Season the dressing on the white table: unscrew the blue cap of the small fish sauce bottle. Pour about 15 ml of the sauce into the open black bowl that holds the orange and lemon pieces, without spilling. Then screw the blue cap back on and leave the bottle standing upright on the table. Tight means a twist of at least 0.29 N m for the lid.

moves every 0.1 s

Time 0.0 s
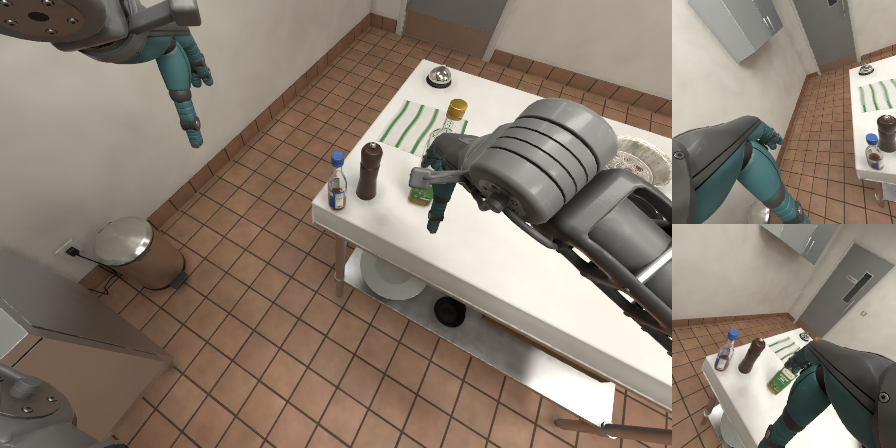C559 R536588315496600505510496599096t515488623i521606624m504606625r487607622e598569227 L454563330502600502514501401096t515512623i521394624m504394625r487393622e371526273 E531560

hold
E491497
E468489
E435479
E401467
E373458
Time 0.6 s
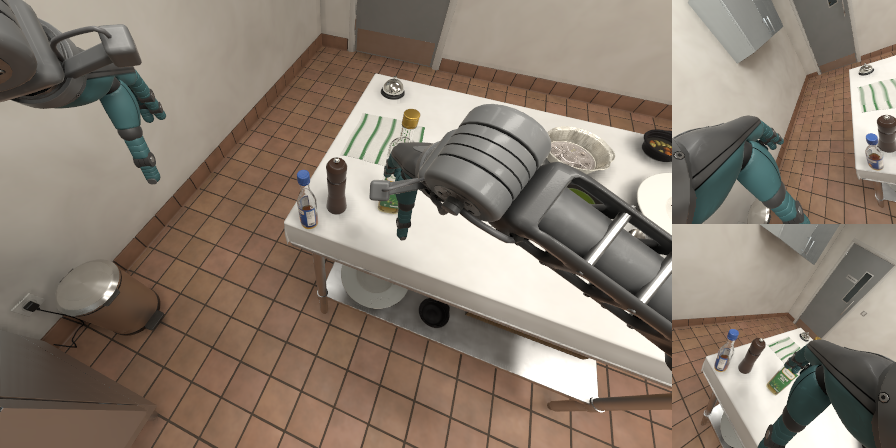C556 R518589319496600504490496599096t515488623i521606624m504606625r487607622e597571246 L435564318502600502533501406096t515512623i521394624m504394625r487393622e365527245 E519556

E357452
E355452
E367456
E393465
E429476
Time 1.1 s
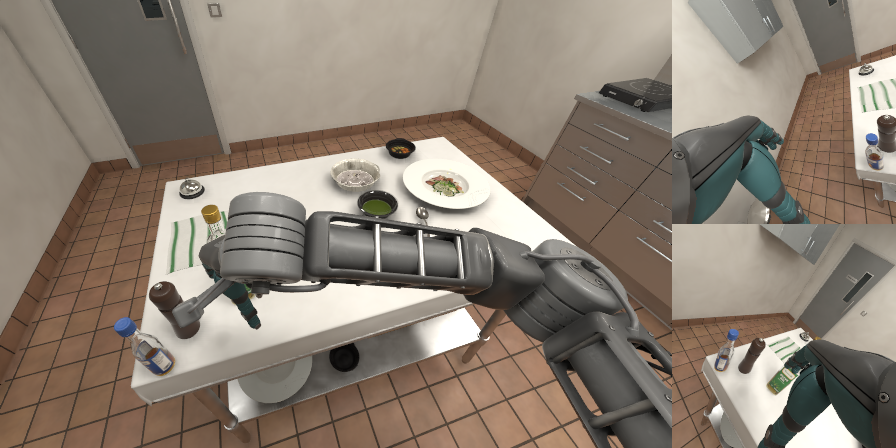C542 R456594306494600500429496570096t515488623i521606624m504606625r487607622e563576301 L393569252500600503586501449096t515512623i521394624m504394625r487393622e386532151 E479543

hold
hold
hold
hold
hold
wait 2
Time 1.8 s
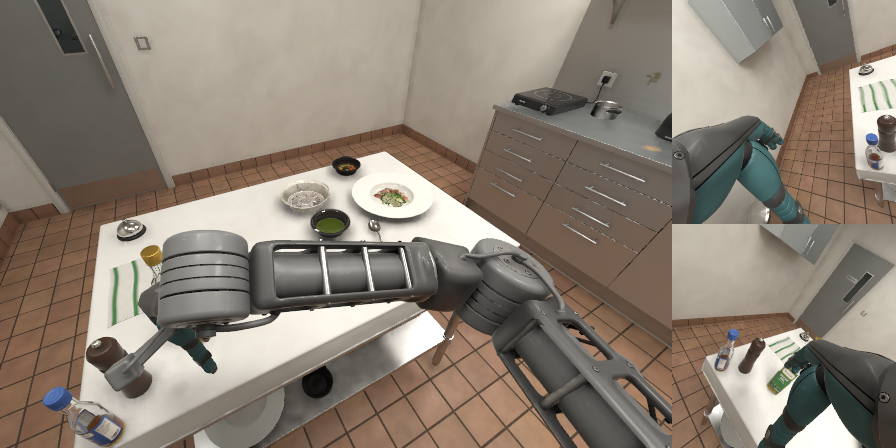C540 R446596299494600499420496560096t515488623i521606624m504606625r487607622e553577308 L391571237500600503592501461096t515512623i521394624m504394625r487393622e396533136 E471540

E512509
E538527
E572552
E603574
E620586
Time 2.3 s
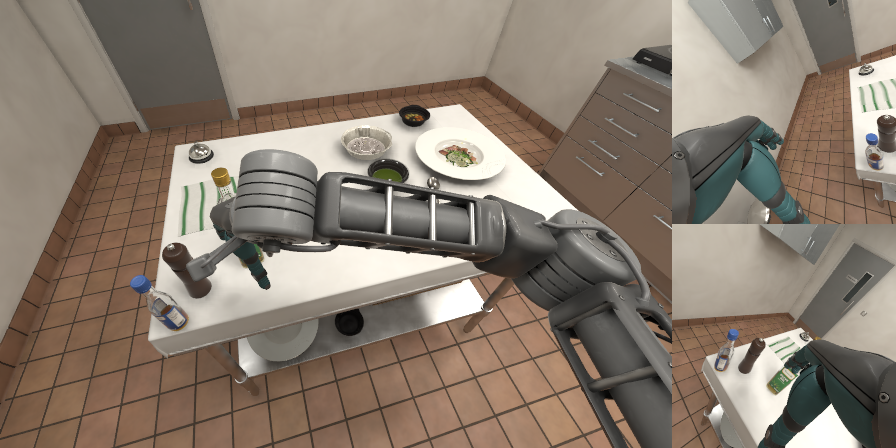C552 R469591314494600501440496580096t515488623i521606624m504606625r487607622e574572292 L399566270500600503577501436096t515512623i521394624m504394625r487393622e376529172 E488552

E618584
E597569
E562545
hold
hold
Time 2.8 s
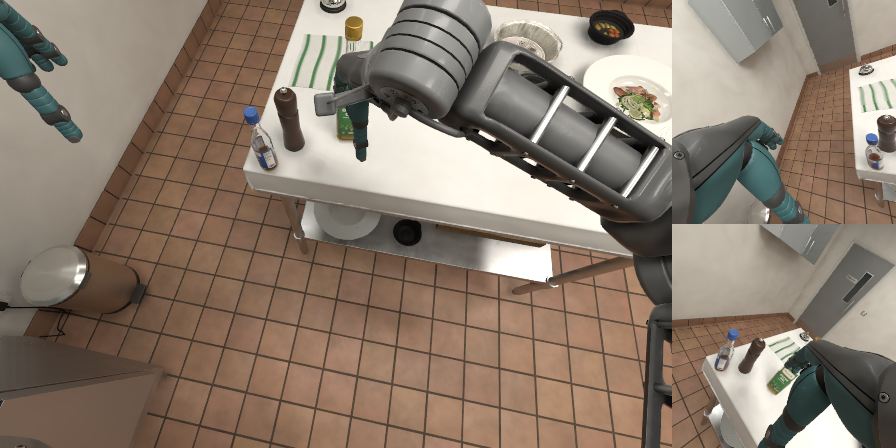C568 R505585325495600503476496597096t515488623i521606624m504606625r487607622e594567264 L423560312501600502546501411096t515512623i521394624m504394625r487393622e364523231 E511569

hold
hold
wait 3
R499500499499500501500
R498501498498501503500
R496503496496502506500
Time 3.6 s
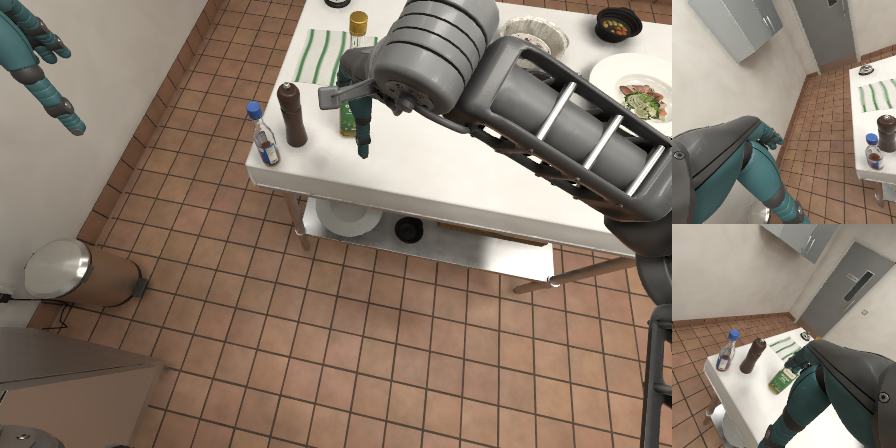C569 R506585325493600502477497597096t515488623i521606624m504606625r487607622e594567263 L424560313501600502546501411096t515512623i521394624m504394625r487393622e364523232 E511569

R494504493494502510500e505505497
R491505490491503514500e506507496
R489504487489505517500e507510495
R487503485486506521500e507515494
R486501483483507524500e510516492
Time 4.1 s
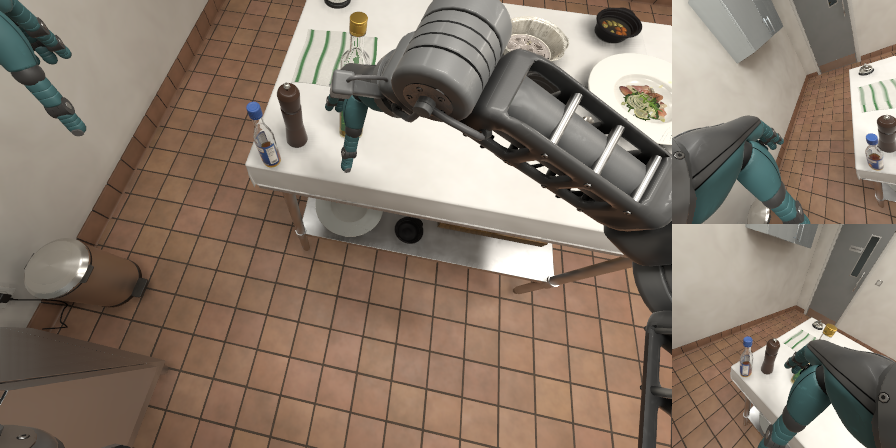C569 R500587319468594487484508598096t515488623i521606624m504606625r487607622e597572261 L424560313501600502546501411096t515512623i521394624m504394625r487393622e364523232 E511569

R487498481480509526500e510517491
R486494480477510528500e510519490
R487489479473511531500e513519487
R490484480469513533500e514520485
R494479482465514534500e513521484
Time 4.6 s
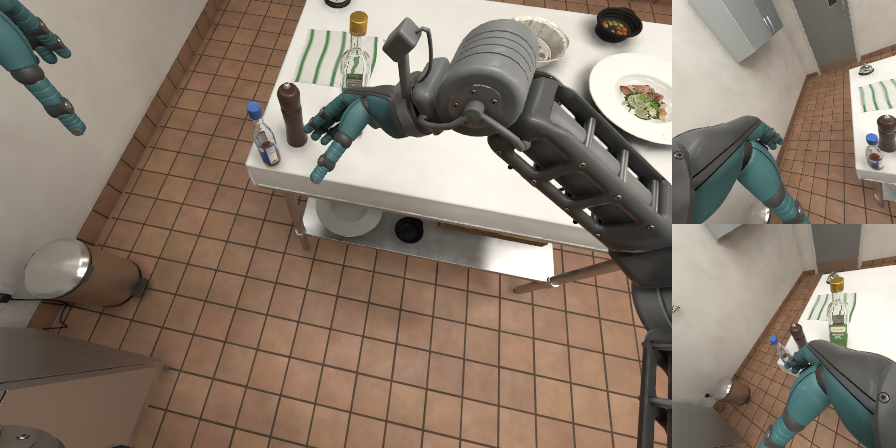C569 R492581308423554464488543590096t515488623i521606624m504606625r487607622e602581255 L424560313501600502546501411096t515512623i521394624m504394625r487393622e364523232 E511569

R498474485462514534500e513522482
R504469489458515535500e513523480
R512467494454515535500e514522478
R519467499451514536500e514522476
R526466505448513536500e514520474
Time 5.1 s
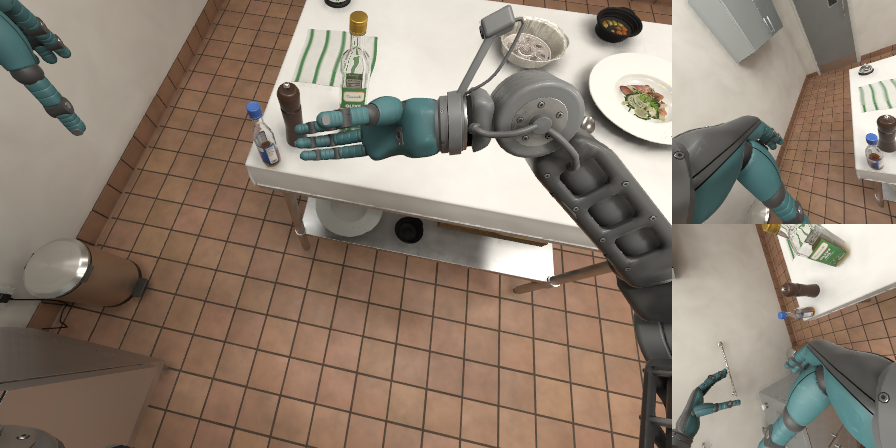C569 R495562303406473478466583544096t515488623i521606624m504606625r487607622e609592245 L424560313501600502546501411096t515512623i521394624m504394625r487393622e364523232 E511569

R533469511445511537500e513519473
R539475515443509537500e513518471
R545482519442507537500e513517470
R549489521441505538500e512515469
R552497522441503539500e512513468
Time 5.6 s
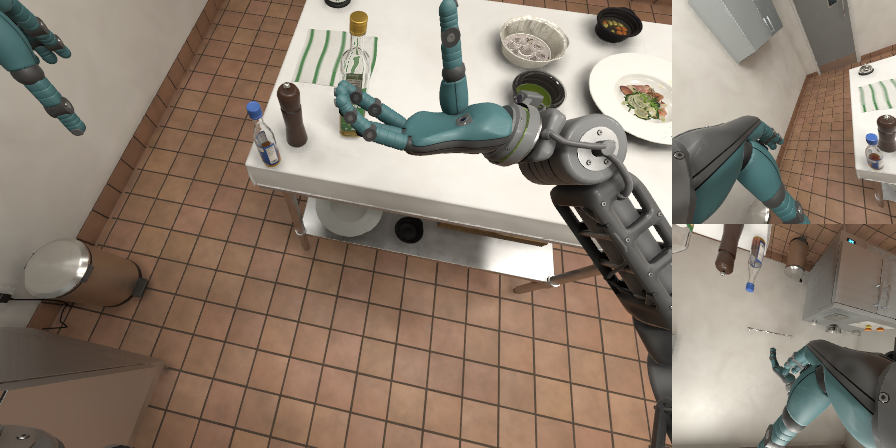C569 R517549314443432546418552475096t515488623i521606624m504606625r487607622e616600230 L424560313501600502546501411096t515512623i521394624m504394625r487393622e364523232 E511569

R553505521442501540500
R552513519443499541500
R549520516444498541500
R545526512445497542500
R541530508447497542500
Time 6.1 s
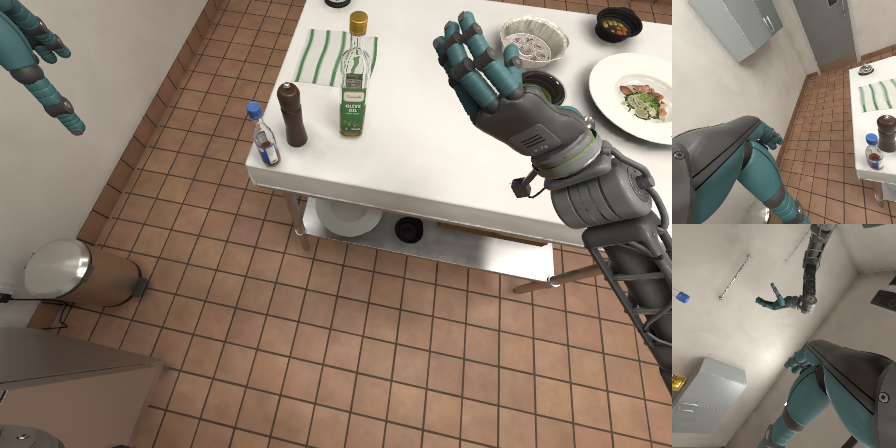C569 R544558325475482595417453470096t515488623i521606624m504606625r487607622e622603214 L424560313501600502546501411096t515512623i521394624m504394625r487393622e364523232 E511569

R536533504450497542500
R532534501452497541500
R527535497454498541500
R522534493456499539500
R517534490459500538500
